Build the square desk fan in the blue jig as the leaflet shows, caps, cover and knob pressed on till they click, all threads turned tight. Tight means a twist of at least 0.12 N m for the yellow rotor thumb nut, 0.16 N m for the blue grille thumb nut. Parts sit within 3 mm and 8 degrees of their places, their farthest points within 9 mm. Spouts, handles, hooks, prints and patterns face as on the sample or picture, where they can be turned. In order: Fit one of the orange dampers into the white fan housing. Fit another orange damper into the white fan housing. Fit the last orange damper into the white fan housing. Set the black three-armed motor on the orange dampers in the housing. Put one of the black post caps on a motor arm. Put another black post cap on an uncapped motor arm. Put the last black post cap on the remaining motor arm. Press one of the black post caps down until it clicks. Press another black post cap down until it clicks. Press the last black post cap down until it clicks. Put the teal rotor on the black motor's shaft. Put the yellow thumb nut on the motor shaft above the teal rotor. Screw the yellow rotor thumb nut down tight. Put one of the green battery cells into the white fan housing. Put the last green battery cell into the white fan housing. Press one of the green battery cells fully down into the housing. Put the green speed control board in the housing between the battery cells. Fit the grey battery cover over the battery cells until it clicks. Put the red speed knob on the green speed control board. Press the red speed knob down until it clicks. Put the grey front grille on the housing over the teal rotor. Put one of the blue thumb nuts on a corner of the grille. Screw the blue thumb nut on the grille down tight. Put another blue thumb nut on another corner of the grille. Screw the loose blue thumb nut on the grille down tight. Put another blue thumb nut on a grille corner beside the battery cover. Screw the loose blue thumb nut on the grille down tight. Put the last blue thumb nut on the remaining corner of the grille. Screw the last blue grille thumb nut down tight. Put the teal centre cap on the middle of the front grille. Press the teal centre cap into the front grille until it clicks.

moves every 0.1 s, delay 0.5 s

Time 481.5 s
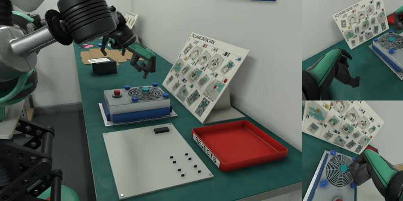C525 R494575464499600501600501503000t521544580i517548624m506544575r490540566l478539560e467516379 L457570526507595470402500478046t516494621i515410624m506457574r490460566l478461559e351544561

R488488465
R491491475e488501476
R494494484
R497497493
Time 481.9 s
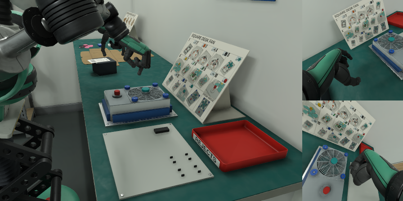C525 R489568450499600501600501503000t521544580i517548624m506544575r490540566l478539560e464513365 L457570525507595470402500478047t515495623i515411624m506457574r490460566l478461559e351543561

R499499498
hold
hold
hold
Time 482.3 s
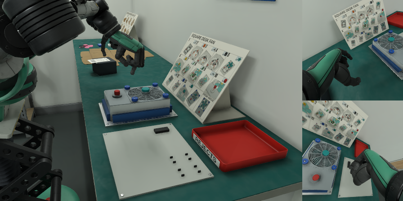C525 R484563437499600501600501503000t521544580i517548624m506544575r490540566l478539560e458514351 L457570525507595470402500478047t515496623i515411624m506457574r490460566l478461559e351543561

Rt500500508i499509503m500500504r500500501
Rt498491529i499528505m499505522r500498514l500498505
Rt496467542i502545502m498528543r498508538l500501526
Rt495449533i501544498m499551543r497544553l497525546
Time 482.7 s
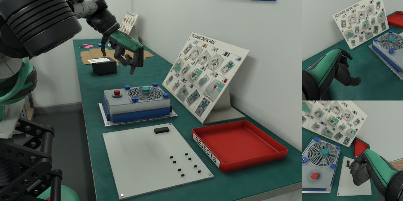C525 R484563436499600501600501503000t521544580i517548624m506544575r490540566l478539560e457514349 L457570526507595470402500478047t515496623i515411624m506457574r490460566l478461559e351543561

Rt496454514i504531495m500551526r496561540l493561537
Rt498473500m499532508r498551516l494562515
Rt499489497m500518500r501528500l498536497
Rt500496499r501513498l501512495
Rl501506497
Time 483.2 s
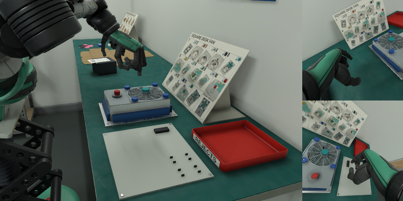C525 R484563436499600501600501503049t517516623i518591628m505568618r488550607l477540589e457514349 L457570526507595470402500478047t515496623i515411624m506457574r490460566l478461559e351543561

Rl500504498
Rl500502499
hold
hold
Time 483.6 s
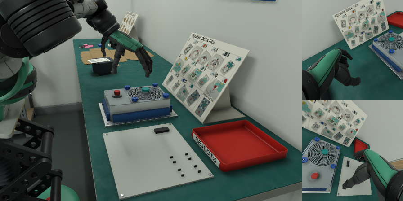C525 R484563436499600501600501503096t515489623i520605624m504603626r487602623l472599605e457514349 L457570525507595470402500478047t515496623i515411624m506457574r490460566l478461559e351543561

hold
hold
hold
hold
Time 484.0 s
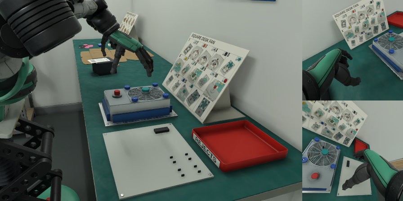C525 R484563436499600501600501503096t515488623i521606624m504606625r487607622l472604602e457514349 L457570526507595470402500478047t515496623i515411624m506457574r490460566l478461559e351543561

hold
hold
hold
hold
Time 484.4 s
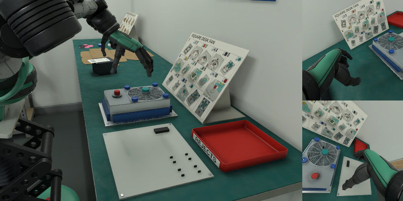C525 R484563436499600501600501503096t515488623i521606624m504606625r487607622l472604602e457514349 L457570526507595470402500478047t515496623i515411624m506457574r490460566l478461559e351543561

done
